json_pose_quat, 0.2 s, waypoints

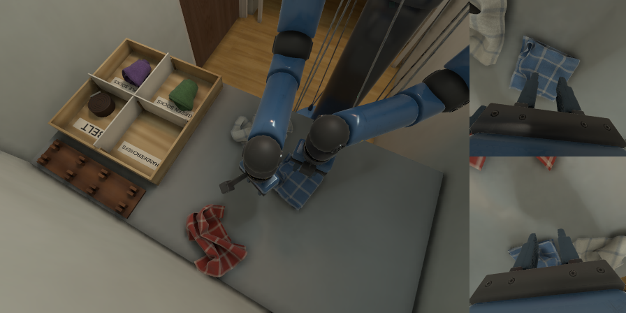R 495 -120 82, 0 0 -100, -36 -93 0, 37. L 389 -22 80, 0 0 -100, -4 100 0, 35. Base. Camera 665 -63 731, -30 -22 -93, -50 87 -4
{"right": {"position": [0.495, -0.120, 0.082], "rotation": [0.001, 0.983, -0.183, 0.000], "gripper": 0.037}, "left": {"position": [0.389, -0.022, 0.080], "rotation": [0.000, -0.018, 1.000, 0.002], "gripper": 0.035}, "base": [0.000, 0.000, 0.000]}

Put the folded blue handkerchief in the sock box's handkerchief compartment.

{"right": {"position": [0.493, -0.091, 0.079], "rotation": [0.004, 0.987, -0.162, -0.006]}, "left": {"position": [0.379, -0.006, 0.077], "rotation": [0.002, 0.014, 1.000, -0.007]}}
